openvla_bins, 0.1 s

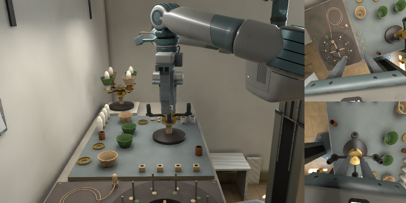R 72 34 1187, 4 95 32, -98 -2 18, 39. L 47 12 818, 3 95 32, 20 -32 93, 70. Base. Camera 564, -3 -95 -31

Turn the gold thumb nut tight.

128 128 128 128 127 128 78 128 128 128 128 128 128 140 128 128 128
